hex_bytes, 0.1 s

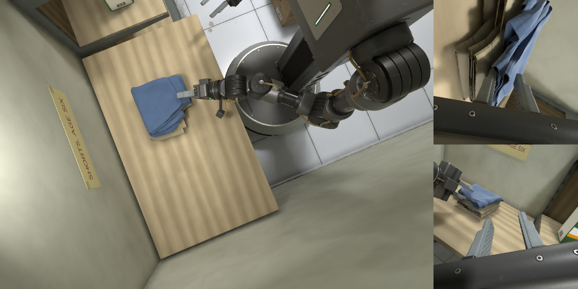R -25 1068 545, -71 3 -70, -59 -57 57, 40. L -122 1152 259, -91 40 -4, -39 -91 -16, 28. Base. Camera 1226, 0 100 7, 100 0 0

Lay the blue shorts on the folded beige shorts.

800800800800800800A1F8027FA7F3800800800BDF800800800
